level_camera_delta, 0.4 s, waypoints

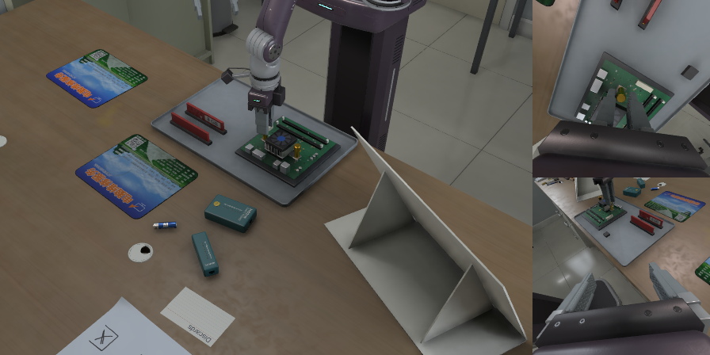R -138 845 1554, 21 59 -78, -96 -2 -28, 94. L -3 923 1142, 0 100 0, 35 -1 94, 23. Base. Camera 1002, 0 69 72, 100 0 0

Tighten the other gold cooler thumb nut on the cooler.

R501500500500500500500 L500500499500451500484 B501501499
